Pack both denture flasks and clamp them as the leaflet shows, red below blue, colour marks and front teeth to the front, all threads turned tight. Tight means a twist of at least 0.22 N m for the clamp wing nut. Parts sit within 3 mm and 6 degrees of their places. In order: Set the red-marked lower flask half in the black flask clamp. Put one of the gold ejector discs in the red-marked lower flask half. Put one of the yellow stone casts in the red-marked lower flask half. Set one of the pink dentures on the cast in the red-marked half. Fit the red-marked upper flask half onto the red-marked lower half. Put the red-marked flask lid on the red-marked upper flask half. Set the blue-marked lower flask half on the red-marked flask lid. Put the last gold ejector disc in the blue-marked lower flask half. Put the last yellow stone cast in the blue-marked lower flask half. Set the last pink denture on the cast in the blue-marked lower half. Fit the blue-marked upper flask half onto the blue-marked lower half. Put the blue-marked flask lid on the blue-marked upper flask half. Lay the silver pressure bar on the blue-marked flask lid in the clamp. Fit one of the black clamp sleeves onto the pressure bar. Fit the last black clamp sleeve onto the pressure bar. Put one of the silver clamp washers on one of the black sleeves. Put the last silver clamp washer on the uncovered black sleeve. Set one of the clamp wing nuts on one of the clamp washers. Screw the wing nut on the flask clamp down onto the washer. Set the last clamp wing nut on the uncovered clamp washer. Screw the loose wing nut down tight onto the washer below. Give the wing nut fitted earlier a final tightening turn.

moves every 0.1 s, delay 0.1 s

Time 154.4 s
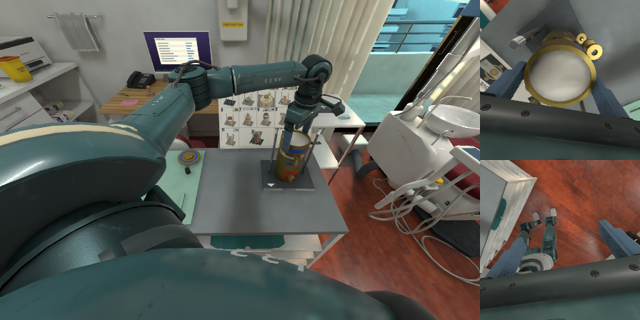C545 R616517247500600500574500433110e599484177 L547590366500600499426500432097e473540353 E542545

L500503500
L500503500
L500503500
L500503499
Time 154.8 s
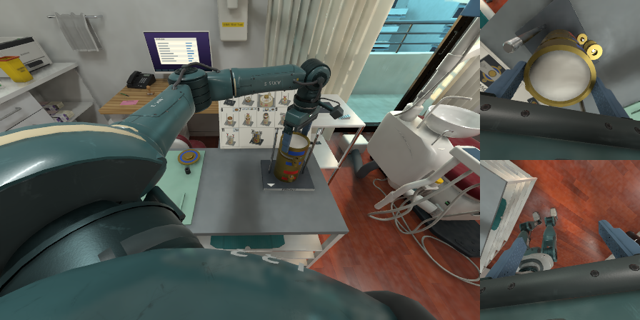C545 R616517247500600500574500433110e599484177 L547593366500600500426500432097e473541353 E542545

L500504499
L500505500
L500503500
L500501500
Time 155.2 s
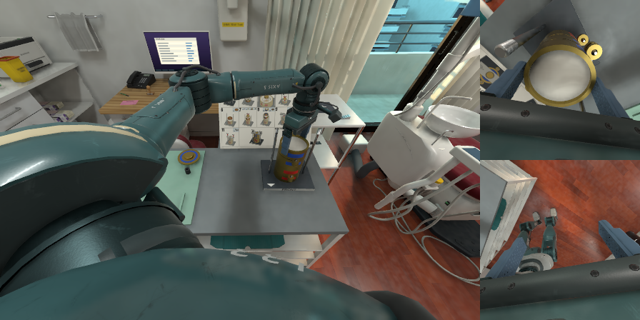C545 R616517247500600500574500433110e599484177 L547595366500600499427500432097e472542353 E542545

hold
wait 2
L500501499500500500510
hold
hold
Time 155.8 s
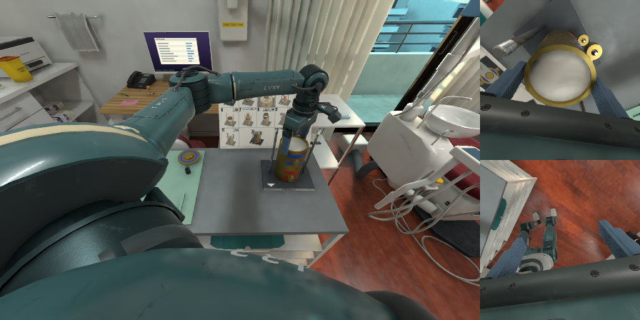C545 R616517247500600500574500433110e599484177 L547595366500600500427500432099e472542353 E542545

hold
L500494500
L500481500
L499464500
